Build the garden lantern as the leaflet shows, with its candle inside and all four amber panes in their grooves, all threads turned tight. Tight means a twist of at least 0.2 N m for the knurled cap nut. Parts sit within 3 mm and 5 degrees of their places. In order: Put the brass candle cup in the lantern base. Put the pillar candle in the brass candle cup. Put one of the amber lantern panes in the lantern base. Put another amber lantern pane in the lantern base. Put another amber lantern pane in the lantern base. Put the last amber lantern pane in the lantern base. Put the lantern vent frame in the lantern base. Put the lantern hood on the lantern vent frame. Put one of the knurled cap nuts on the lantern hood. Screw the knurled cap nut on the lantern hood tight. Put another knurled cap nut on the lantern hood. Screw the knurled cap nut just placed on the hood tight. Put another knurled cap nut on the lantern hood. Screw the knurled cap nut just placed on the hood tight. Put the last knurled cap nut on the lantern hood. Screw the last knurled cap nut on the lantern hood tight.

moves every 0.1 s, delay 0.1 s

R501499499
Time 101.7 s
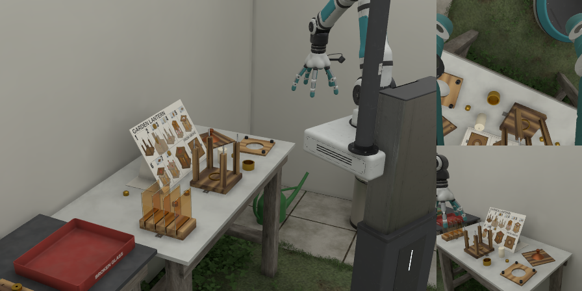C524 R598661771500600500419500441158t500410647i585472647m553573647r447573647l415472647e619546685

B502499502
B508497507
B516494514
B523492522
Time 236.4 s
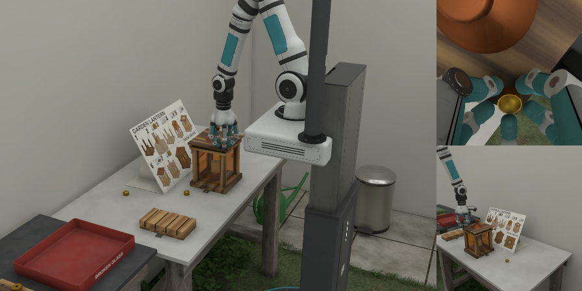C524 R503706732500600500564500423030t500477646i522493647m513519647r486519646l478493647e536550706

R501499500500542500500t500505500i494502499m497495499r506492500l506502499
R502499500500551501500t500505500i499501499m496495499r503496500l506502499
R502499500500553501500t500502499i496502498m497497498r502498498l504501498
R501499500500554500500t500506497i490504495m494493495r505494495l509502495
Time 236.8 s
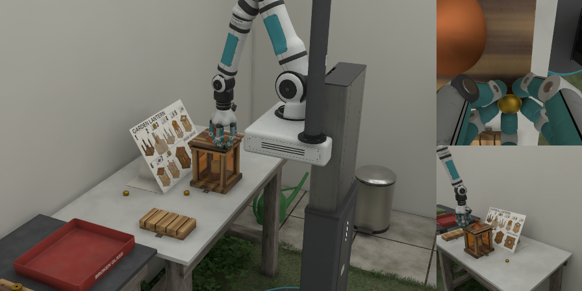C524 R503706732500600501507501400020t500482647i518494647m512515648r489514648l482495648e536550706

R501500500499554500500t500510494i484505492m490489491r508489491l515504491
R501499500500553500500t500511494i483505491m489487491r509487491l516504491
R501499500500553500500t500511494m489488491
R501499500500553500500
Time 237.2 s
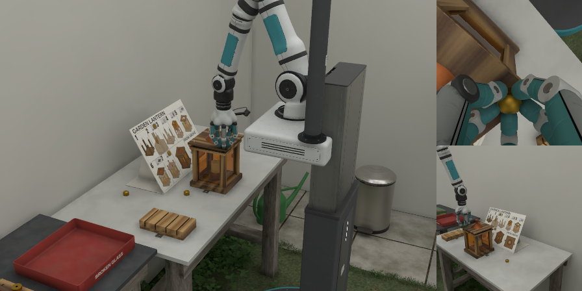C524 R503706732500600500434500425018t500483646i517495647m511513646r490514646l483495647e535550706

R501499500500553501500m490489492l516504491
R501499500500553501500i484504492
R501499501500553500500
R501499500500553500500
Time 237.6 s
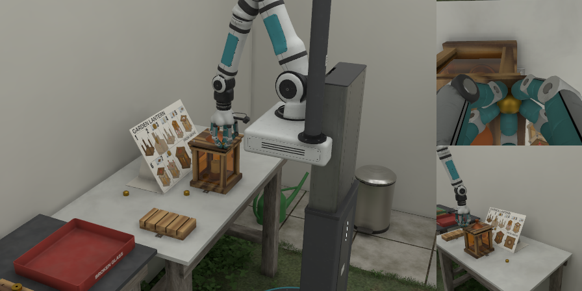C524 R503706732500600500400500495018t500483646i517495647m511514646r490514646l483495647e535550706

R501499500500553501500
R501499501500553501500
R501499501500553500500
R501499501500553500500
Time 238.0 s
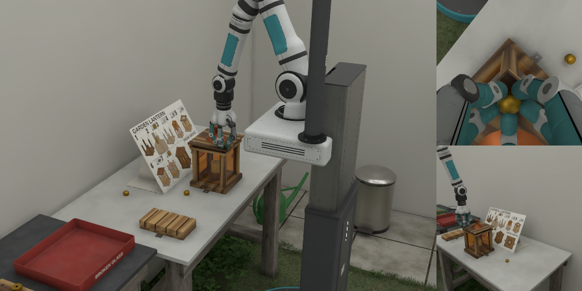C524 R503706732500600500427500568018t500483646i517495647m511514646r490514646l483495647e535550707

R501499501500553501500i484503491m489489492
R501499501500553501500
R501499501500553500500
R501499501500553500500
